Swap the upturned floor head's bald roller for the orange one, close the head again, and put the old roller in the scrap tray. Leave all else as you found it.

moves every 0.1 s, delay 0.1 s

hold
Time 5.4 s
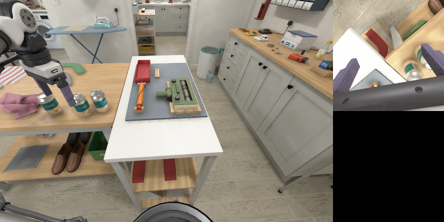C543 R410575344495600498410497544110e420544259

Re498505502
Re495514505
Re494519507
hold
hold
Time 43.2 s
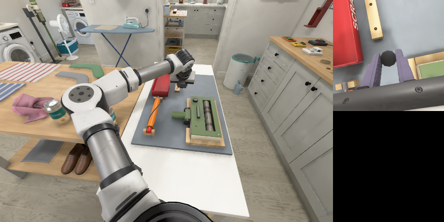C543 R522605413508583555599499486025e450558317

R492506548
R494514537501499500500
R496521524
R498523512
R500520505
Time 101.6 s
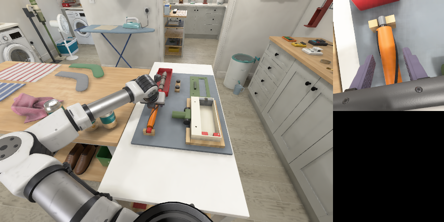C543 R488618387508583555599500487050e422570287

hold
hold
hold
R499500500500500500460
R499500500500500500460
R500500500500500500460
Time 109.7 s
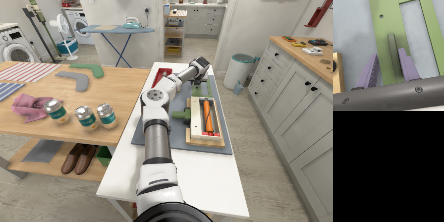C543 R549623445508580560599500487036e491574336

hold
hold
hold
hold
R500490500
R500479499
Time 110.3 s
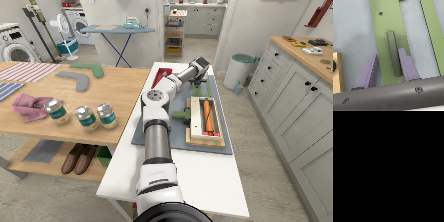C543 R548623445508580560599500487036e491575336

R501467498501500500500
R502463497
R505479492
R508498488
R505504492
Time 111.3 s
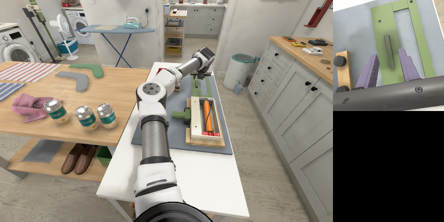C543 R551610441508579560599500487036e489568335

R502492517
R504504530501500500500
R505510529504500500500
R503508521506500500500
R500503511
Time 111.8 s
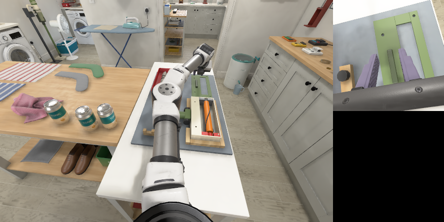C543 R552609451508578562599500487036e501569336

hold
R501500501
hold
hold
R500510496501501499500
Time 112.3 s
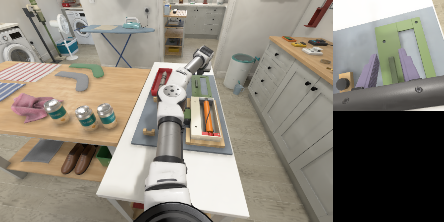C543 R552609454508576564599501487036e504571336

R499519492
R498525492
R499525494
R500520496
R500513499
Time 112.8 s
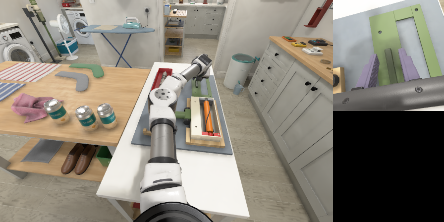C543 R552619451509575565599500486036e496574337

R500507500
hold
hold
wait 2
R500499500500500500464
hold
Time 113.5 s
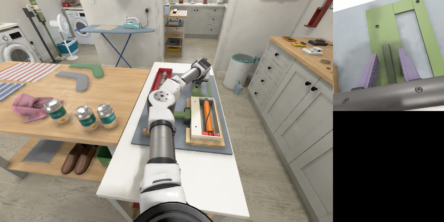C543 R552623450509575565599500486036e496576337

hold
hold
hold
hold
hold
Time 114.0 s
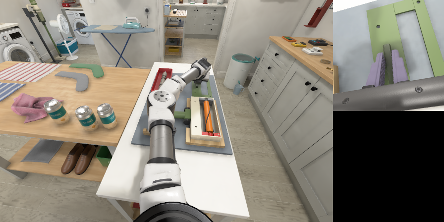C543 R552622450509575565599500486013e496576337

hold
R500499500
R500492500
R500482500
R500470499
R499462496
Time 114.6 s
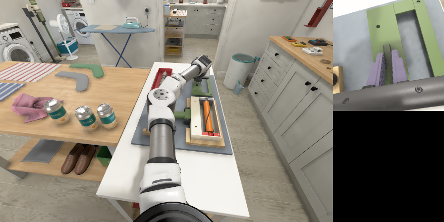C543 R552617450509575565599500486013e496574336

R497462486
R496469473
R493482460
R492494450
R491501446
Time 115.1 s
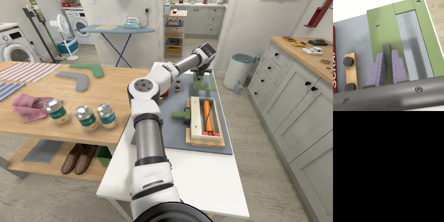C543 R549602437509575566599500486013e484563333

R491502445
R492502445
R492502445
R492501446
R491501446
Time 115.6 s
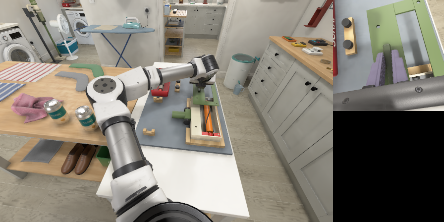C543 R545602407510575566599500486013e462557324

R492501445
R492502446
R492504449e480491482
R493507454
R495512469
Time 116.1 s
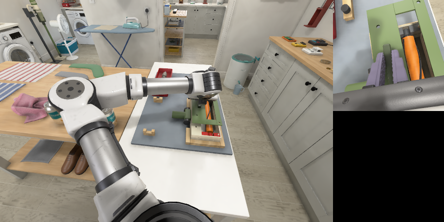C543 R540603379510575566599499486013e448552314

R498517486
R500513496
hold
hold
R500500499
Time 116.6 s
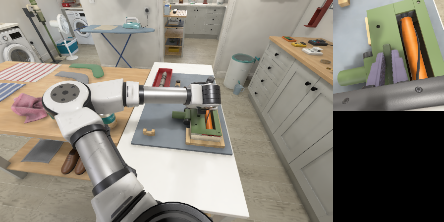C543 R539609373510575565599499486013e445553312

hold
R500503500
R500506500
R501507500
R501506499
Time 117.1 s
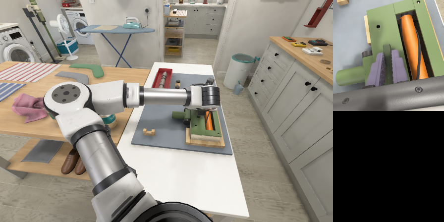C543 R539610372510575565599499486013e445554312

R500504499
hold
R500503500
hold
hold
R500502500
R500502500499500501523
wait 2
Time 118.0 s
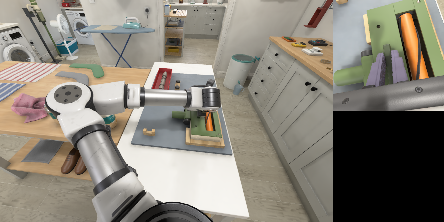C543 R539611372509575565599500486013e446555313

hold
hold
hold
R500498500
R500490500
R499483502
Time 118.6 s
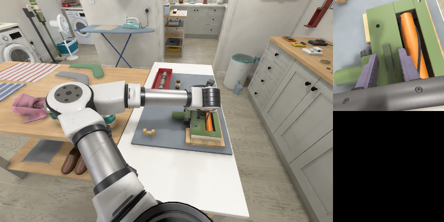C543 R539611372509576565599500486036e446555313

R496482515
R493487531
R491496542
R489503548499500500500
R488506550e507509509
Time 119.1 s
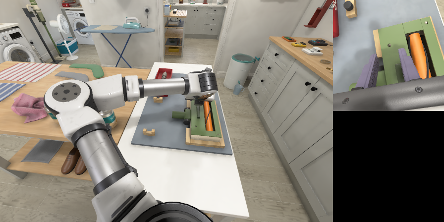C543 R537605384509576565599500486036e447554313

R488507550e509509510
R489507550500500500500
R488507550499500500500
R488507550
R489507551
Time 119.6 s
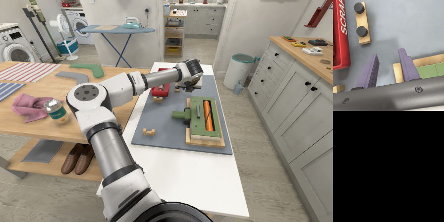C543 R530608411509577563599500486036e453559319

R489507550500500500500
R489507550499500500500
R489507549
R489506546
R491505537500500500500
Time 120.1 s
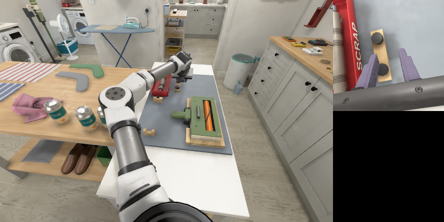C543 R524612439509579561599500486036e466567329

R495503526
R498501513
hold
hold
hold
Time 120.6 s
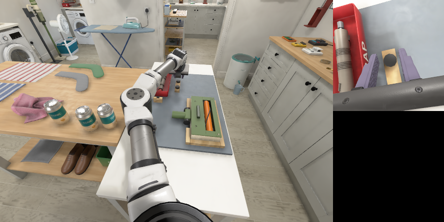C543 R522613451509579561599500486036e477571333

R499506500
R499512500
R499515500500499500500
R500514500
R500511500
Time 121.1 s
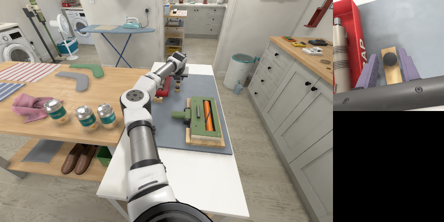C543 R521617451509579561599500486036e476573333

R500508500
hold
R500501500
hold
hold
R500500500500500500464
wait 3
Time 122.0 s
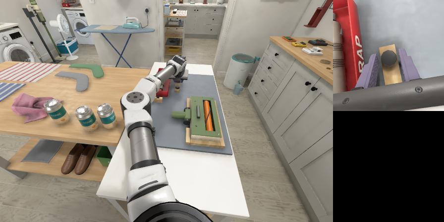C543 R521621451508579561599500487036e476574333

hold
hold
R500496500
R500489500
R500478500
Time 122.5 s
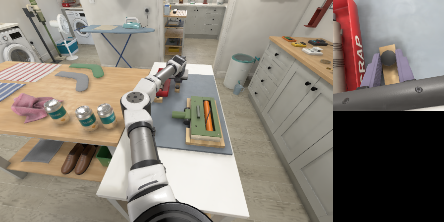C543 R521620450508579561599500487025e476574333

R500467500
R502463493
R505466482
R509476470
R512489459
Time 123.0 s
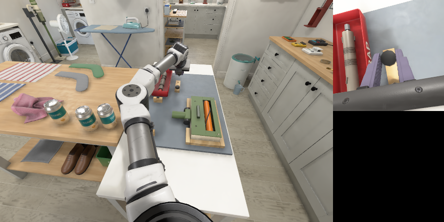C543 R522604447508578561599500487025e474566331

R514498453
R515502451499500500500
R515502450
R515502450
R515501450
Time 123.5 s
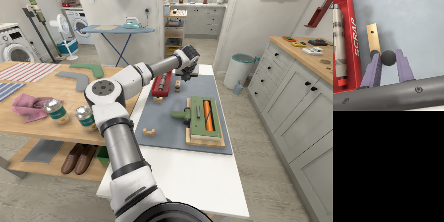C543 R530601422508578562599500487025e459558323

R515501450
R514502452
R514504455
R511509465
R506515481
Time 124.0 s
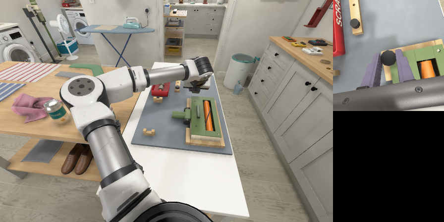C543 R537602396508578562599500487025e452552317

R502515493
R501508498
hold
hold
R501504500
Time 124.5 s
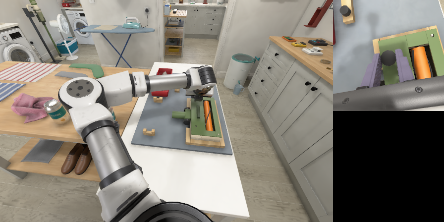C543 R539607390508579561599500487025e451554316

R501508499
R500509499
R500508500
R500506500
hold
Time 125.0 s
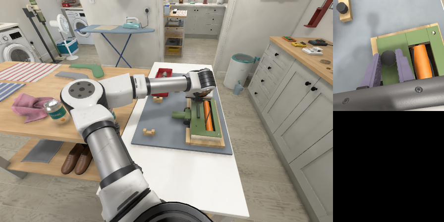C543 R539610390509578561599499487025e451555317

hold
hold
R501500499499500500511
hold
hold
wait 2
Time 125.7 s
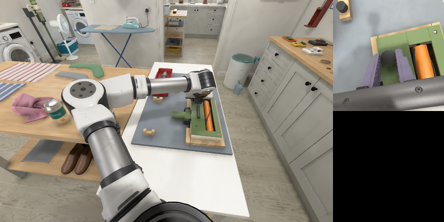C543 R539611390508579561599500487032e451555317

hold
R499499501498494496504
R500497500495484489500
R500496500491473482500
R500496500485463478500
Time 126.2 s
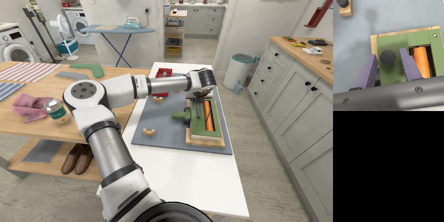C543 R539610390507580559600492498040e452556318

R500497499480457477500
R500498499479454479500
R500501499478452483500
R501503499478450487500
R501504499479449491493
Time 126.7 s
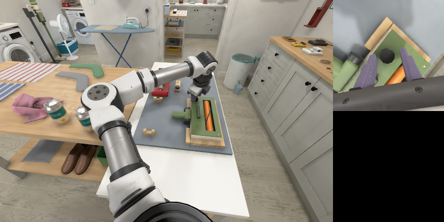C543 R539609390504595531560473575040e459562324

R500504499481449494500
R500504499485453497500
R500503499490461499500
R500501500495474500500
hold
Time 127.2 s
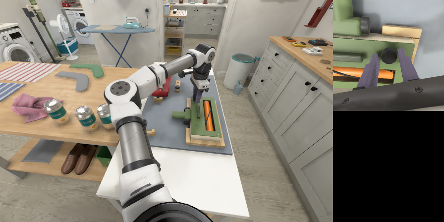C543 R539611389500600501475499597033e470562329

R500500500500498500500
hold
hold
R499501500500507500467
R498502501500517500500
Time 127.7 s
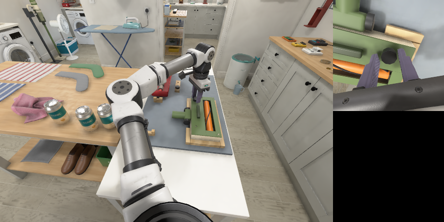C543 R539611389500600500467500594033e471562329

R499502501500535500500
R500501500500550500500
R500500500500556500500
R500500500501558500500
R500500500501558500500
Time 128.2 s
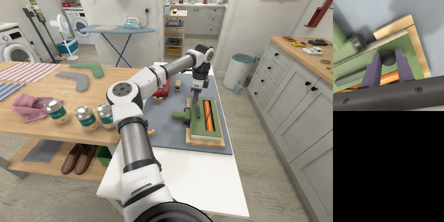C543 R538612389500600500544500590025e471564330

R500500500500558500500
R500500500500558500500
R500500500500558500500
R500500500500558500500
R500500500500558500500
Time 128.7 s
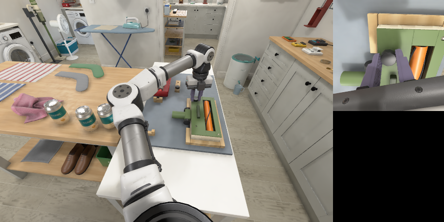C543 R538612389500600500600500502025e470566330

R500500500500559500500
R500500500500559500500
R500500500500558500500
R500500500500558500500
R500500500500558500500
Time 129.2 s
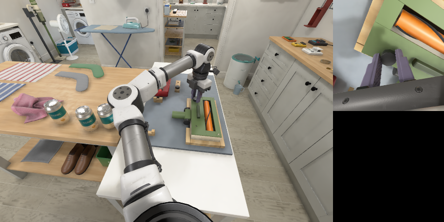C543 R538612389500600500547501412025e470567330

R500500500500558500500
R500500500500558500500
R500500500500558500500e499506500
R500500500500558500500
R500500500500558500500
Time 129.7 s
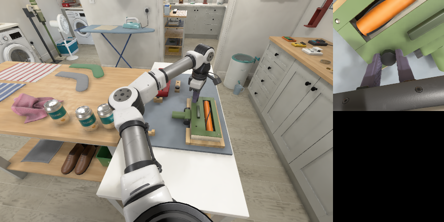C543 R538613389500600500443500418025e470569330

R500500500500558500500
R500500500500558500500
R500500500500558500500
R500500500500558500500
R500500500500558500500
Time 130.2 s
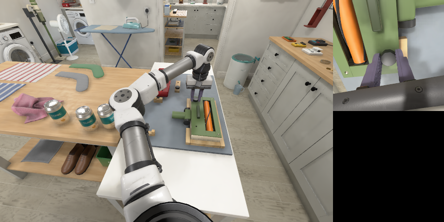C543 R538613389500600500401500513025e471570331

R500500500500553500510
R500500500500527500507
R500500500500495500500
R500500500500467500500
R500500500500449500500e500502500
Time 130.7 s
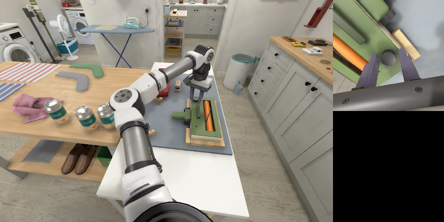C543 R538613389500600500416500554035e471570331

R500500500500442500500
R500500500500441500500
R499500500500441500500
R500500500500441500500
R500500500500440500500
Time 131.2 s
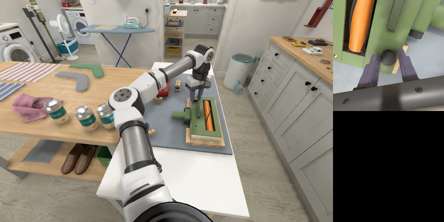C543 R538612389500600500413500451032e471569331

R500500500500440500500e500499500
R500500500500441500500
R500500500500441500500
R500500500500441500500
R500500500500440500500
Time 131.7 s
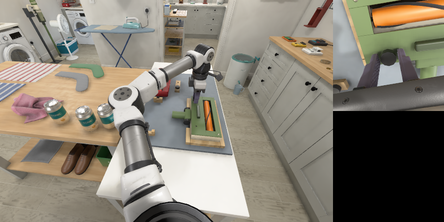C543 R538612389499600500507500400032e471568330

R500500500500440500500e500500500
R500500500500441500500
R500500500500441500500
R500499500500440500500
R500500500500440500500
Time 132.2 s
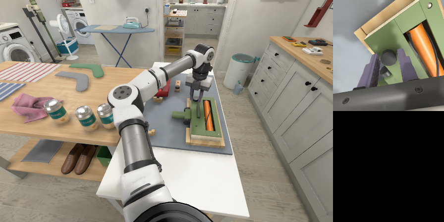C543 R538612389500600500593500463032e471567330

R500500500500441500500e500498500
R500500500500441500500
R500500500500441500500
R500500500500441500500
R500500500500440500500
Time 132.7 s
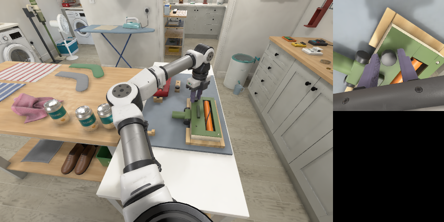C543 R538612389500600500574500567032e470565330

R500500500500440500500e500498500
R500500500500446500468
R500500500500473500500
R500500500500505500500
R500500500500533500500
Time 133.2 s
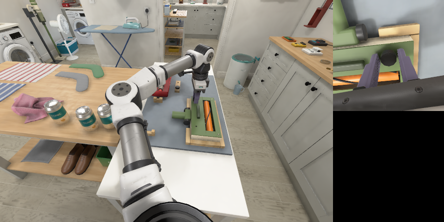C543 R538613389500600500504500600027e470564330

R500500500500551500500
R500500500500558500500
R500500500500559500500
R500500500500559500500
R500500500500560500500
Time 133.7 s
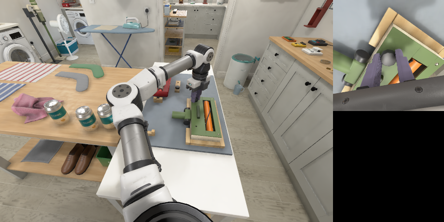C543 R538613389500600500585500553025e470565330

R500500500500560500500
R500500500501559500500
R500500500501559500500
R500500500500560500500
R500500500500560500500e502506502
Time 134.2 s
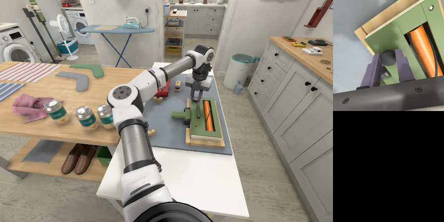C543 R538613389500600500584500446025e470567330

R500500500500559500500
R499500500500559500500
R499500500500560500500
R499500500500560500500
R500500500500559500500
